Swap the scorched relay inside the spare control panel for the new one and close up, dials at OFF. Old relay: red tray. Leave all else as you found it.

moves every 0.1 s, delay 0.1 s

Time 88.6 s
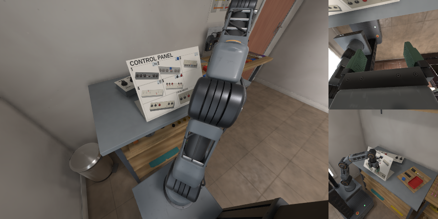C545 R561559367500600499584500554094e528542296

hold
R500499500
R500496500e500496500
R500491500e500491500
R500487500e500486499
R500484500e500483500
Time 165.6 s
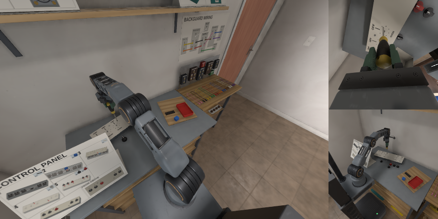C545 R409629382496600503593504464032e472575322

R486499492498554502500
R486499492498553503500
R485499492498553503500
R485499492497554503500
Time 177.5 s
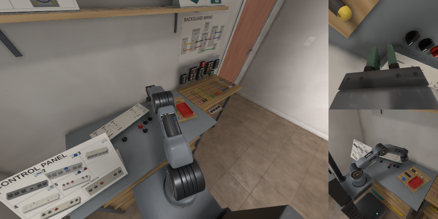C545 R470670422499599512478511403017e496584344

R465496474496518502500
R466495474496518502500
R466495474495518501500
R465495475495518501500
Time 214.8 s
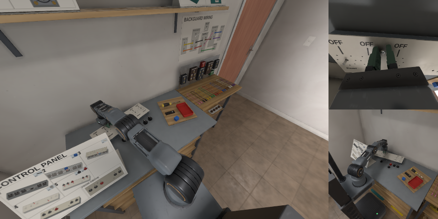C545 R394675377500600500563500578017e459606326

R500500500499562500500
R500500500500563500500
R500500500500563500500
R500499500500562500500
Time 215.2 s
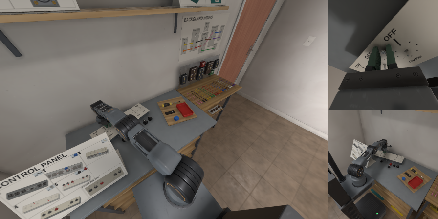C545 R394675377500600500600500499017e459607326

R500499500499562501500
R500500500499562501500
R500500501500562500500
R500500500500562499500
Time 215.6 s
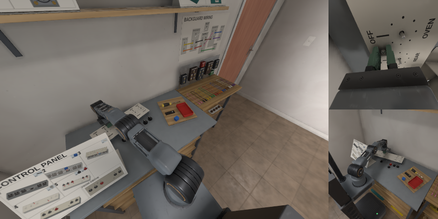C545 R394675377500600500562500422017e459607326

R500500500499563500500
R500500500499563501500
R500500500500558500483
R500500500500537500500
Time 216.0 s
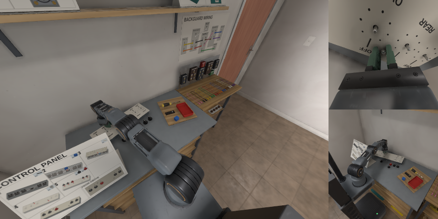C545 R394675377500600500478500402017e459607326

R500500500500515500500
hold
hold
hold
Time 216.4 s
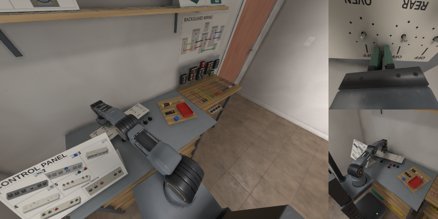C545 R394675377500600500456500410009e459606326

R501500500500475500500
R501500500500450500500
R501500500501438500500
R501500500501438500500
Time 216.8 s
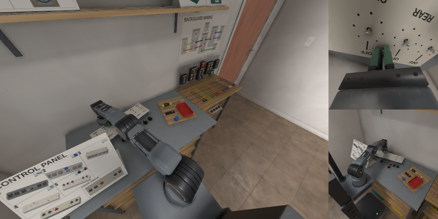C545 R394675377500600500500500400009e459606326

R501500500501438500500
R501500501500438499500
R500500501501437499500
R500500501501437500500
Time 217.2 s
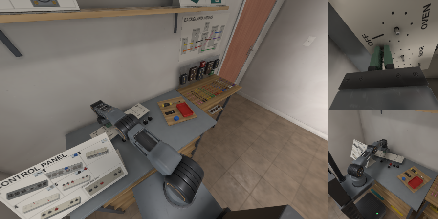C545 R394675377500600500578500437009e459607326

R500500501501437500500
R500500501501438500500
R500500501501438500500
R500500501500437500500
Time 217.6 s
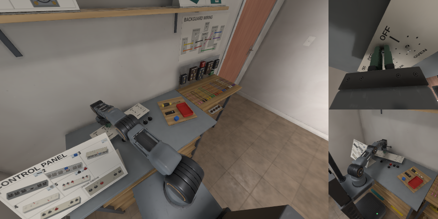C545 R394675377500600500595500533009e459606326

R500500501500437500500
R500500501501438500500
R500500501501438501500
R500500501501438500500
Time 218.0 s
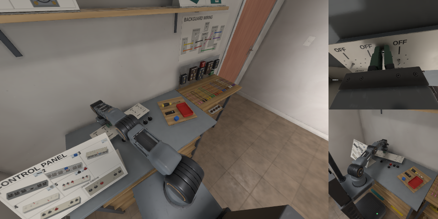C545 R394675377500600500544500590009e459606326

R500500501501437500500
R500500501501438500500
R500500501501438500500
R500500500501437500500
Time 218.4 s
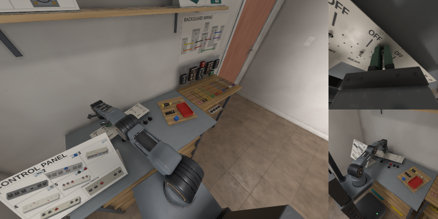C545 R394675377500600500457500590009e459606326

R500500500501437500500
R500500500501438500500
R500500500501438500500
R500500500500437500500
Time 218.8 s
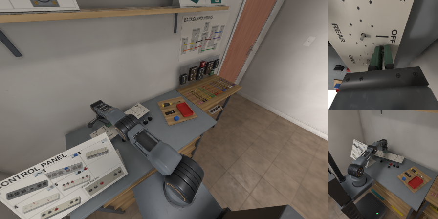C545 R394674377500600500403500523009e459606326

R500500500500437500500
R500500500501442500510
R500500500501462500508
hold
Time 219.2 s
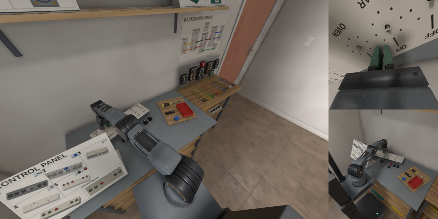C545 R394674377500600500418500443009e459606326

hold
hold
hold
hold
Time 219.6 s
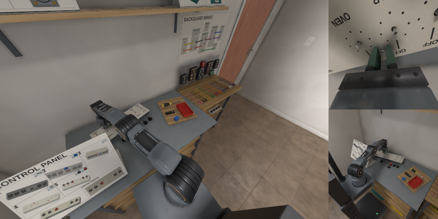C545 R394675377500600500421500438017e459606326

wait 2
R500500500499524500500
R500500500499549500500
R501500501500562500500
R500500500500562500500
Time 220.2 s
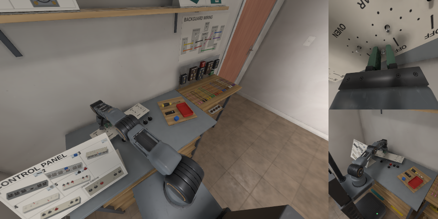C545 R394675377500600500402500478017e459607326

R500500500500563500500
R500500500499563500500
R500499500499562500500
R500499500500562500500
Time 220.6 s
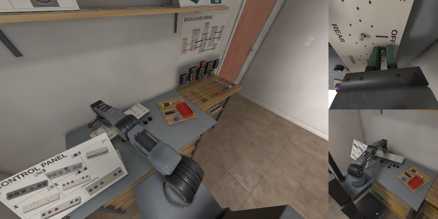C545 R394675377500600500422500563017e459607326

R500500500500562500500
R500500500500562500500
R500500500499563500500
R500500500499563500500
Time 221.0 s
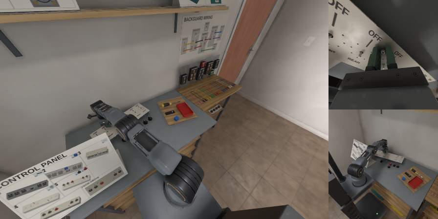C545 R394674377500600500500500600017e459607326

R500500500500563500500
R501500500500562500500
R500500500499562501500
R500500500499562501500
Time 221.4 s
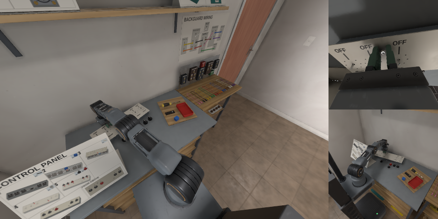C545 R394674377500600500579500562017e459606326

R500500500499562500500
R500500500499563499500
R500500500499562500500
R500500500500563500500
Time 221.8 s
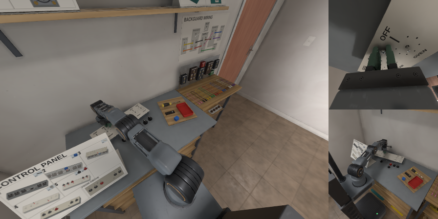C545 R394675377500600499597500477017e459607326

R501500500500562500500
R500500500500563500500
R500500500499562500500
R500500500499563500500
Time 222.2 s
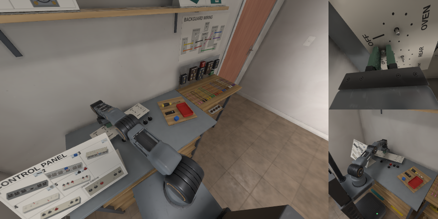C545 R394675377500600500543500410017e459606326

R500500500500562500500
R500499500500558500483
R500499500500538500500
hold
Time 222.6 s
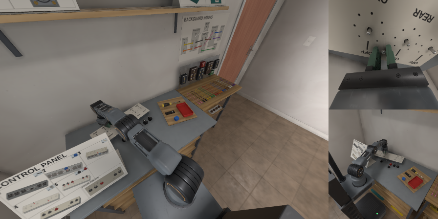C545 R394674377500600500462500408016e459606326

hold
R500500501500500500500
hold
hold
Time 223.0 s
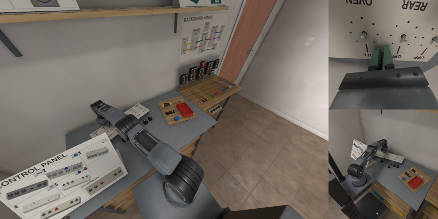C545 R394674377500600500456500410009e459606326

R500500501500475500500
R500500501500450500500
R500500501501438500500
R500500501501437501500
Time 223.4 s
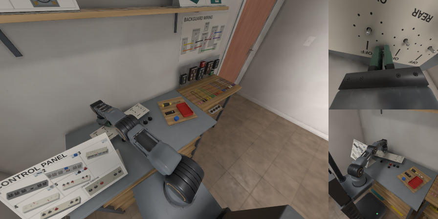C545 R394674377500600500510500401009e459607326

R500500501500437500500
R500500500500437500500
R500500500501437500500
R500500500501437500500
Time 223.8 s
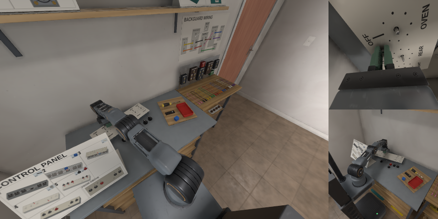C545 R394674377500600499578500437009e459606326

R500500501501437500500
R500500501500438500500
R500500501500438500500
R500500501501437500500
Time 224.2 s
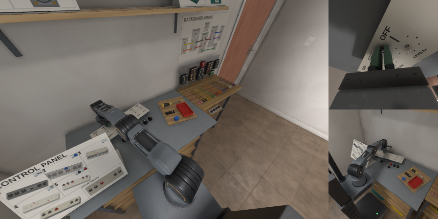C545 R394674377500600499598500522009e459607326

R500500501501438501500
R500500501501438501500
R500500500501437500500
R501500500501437499500
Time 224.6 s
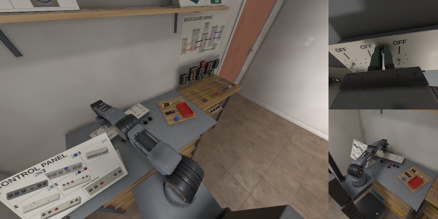C545 R394674377499600500544500590009e459606326

R501500500501437499500
R501500500500438500500
R501500501500438500500
R501500501501437500500
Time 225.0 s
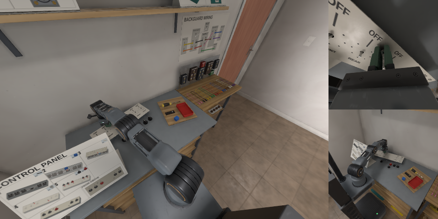C545 R394674377500600499457500590009e459606326

R501500501501437500500
R500500501501437500500
R500500501501438500500
R500500501501438500500
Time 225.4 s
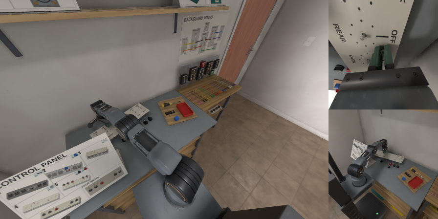C545 R394674377500600499403500522009e459607326

R500500501501438500500
R500500501501442500510
R500500501501462500508
hold
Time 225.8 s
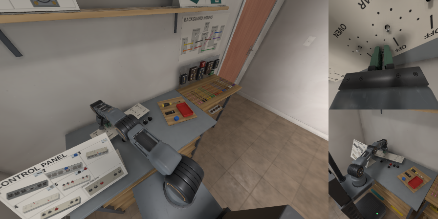C545 R394674377501600500418500443009e459606326

hold
R500500500500500501500
hold
hold
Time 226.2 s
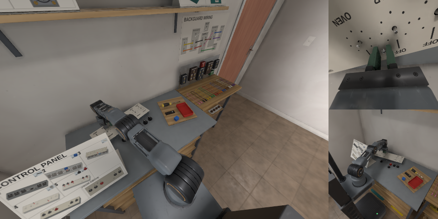C545 R394674377500600500422500438017e459605326

hold
R500500500500524500500
R500500500499547500500
R500500500499559500500
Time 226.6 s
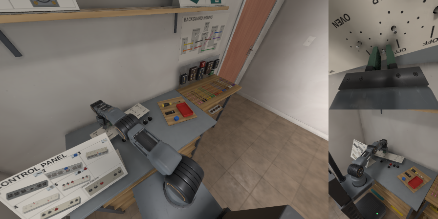C545 R394674377500600500410500457017e459606326

R500500500499559500500
R500500500499559500500
R500500500499559500500
R500501500499560499500
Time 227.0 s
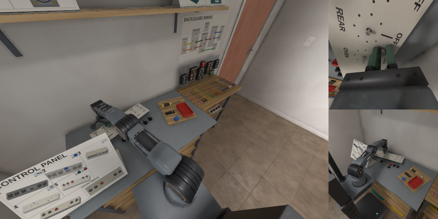C545 R394674377500600500412500548017e459606326

R500500500500560499500
R500500500500560500500
R500499500500560500500
R501499500499560500500
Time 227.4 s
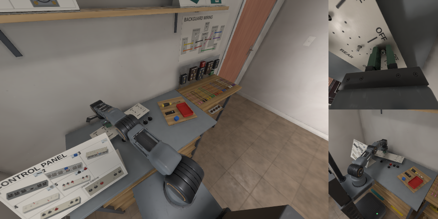C545 R394674377500600500479500598017e459606326

R500500500499559500500
R500500500500559500500
R500500500500559500500
R500500500500559500500
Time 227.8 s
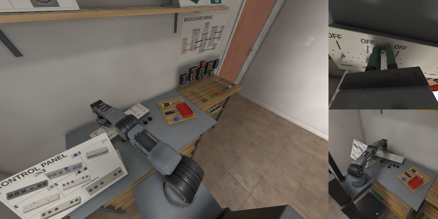C545 R394674377500600500560500580017e459606326

R500500500499559501500
R500500500499560501500
R500499500499556500483
R500500500500536500500
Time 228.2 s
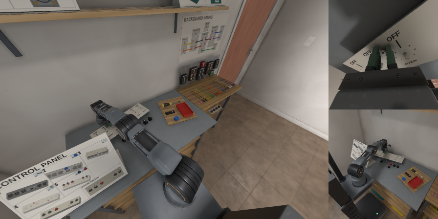C545 R394674377500600500598500518017e459606326

R500501500500514500500
hold
hold
hold
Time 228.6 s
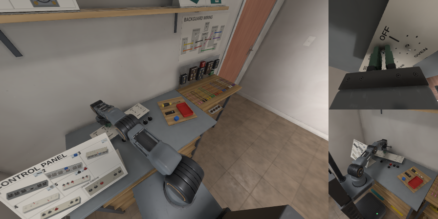C545 R394674377500600500600500497010e459606326

hold
hold
R500500500500476500500
R500500500501453500500
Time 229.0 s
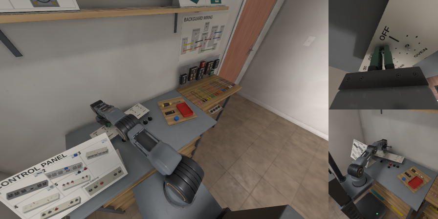C545 R394674377500600500600500509009e459606326

R500500500501442500500
R500500500501441500500
R500500500500440500500
R501500500500440500500
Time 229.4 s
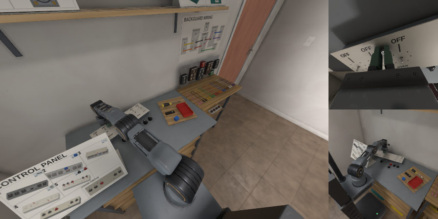C545 R394674377500600500551500586009e459606326

R501500500501441500500
R501500500501441500500
R501500500501440499500
R501500500501441499500
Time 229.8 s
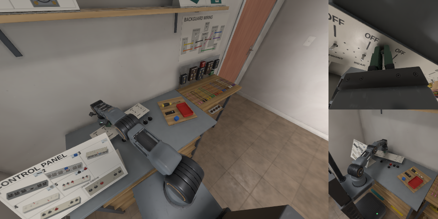C545 R394674377500600500479500598009e459606326

R501500501501441500500
R500500501501441500500
R500500501501440500500
R500500501501440500500
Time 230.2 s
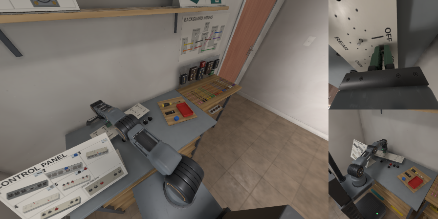C545 R394674377500600500412500548009e459606326

R500500501501441500500
R500500501501441500500
R500500500500441500500
R500499500500444500500
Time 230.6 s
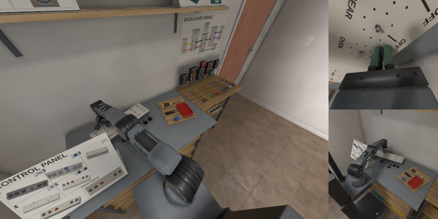C545 R394674377500600500410500457009e459606326

R500498501500464500500
R500497501
hold
hold
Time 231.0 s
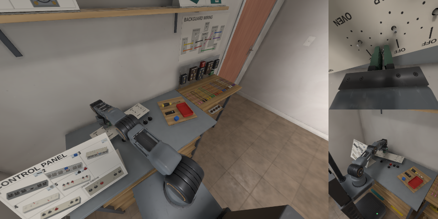C545 R394673377500600499421500438009e459606326

R500499500
hold
R501498501
R506490502500504500500
R513482505500511500500
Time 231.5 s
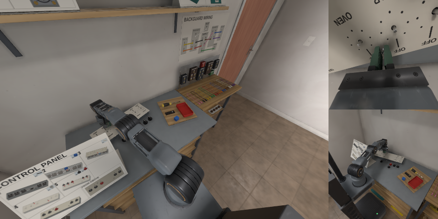C545 R394673377500600500421500439009e459604326

R529486511500525500500
R543497516500537500500
R551503520500544500500
R552503520500545500500
